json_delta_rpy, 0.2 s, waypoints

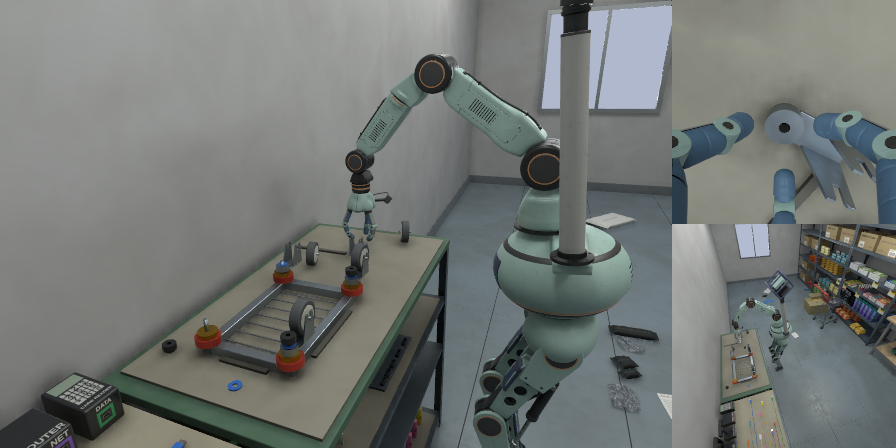R 516 -43 56, -1 0 -100, 0 100 0, 52, tips 0 -34 147, 29 17 146, -29 17 146. Base. Camera 18 1272 607, 39 -86 -34, -92 -40 -4

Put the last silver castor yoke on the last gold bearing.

{"arm": {"position": {"x": -0.2, "y": 0.0, "z": -18.8}, "rotation": {"roll": 0.0, "pitch": 0.0, "yaw": 0.8}, "grip": 0.37, "thumb": {"thumb_x": 0.0, "thumb_y": -0.6, "thumb_z": 0.3}, "index": {"index_x": 0.3, "index_y": 0.0, "index_z": 0.0}, "middle": {"middle_x": -0.2, "middle_y": 0.1, "middle_z": 0.0}}, "base": {"forward": 0.0, "left": -0.1, "turn_left": 0.0}}
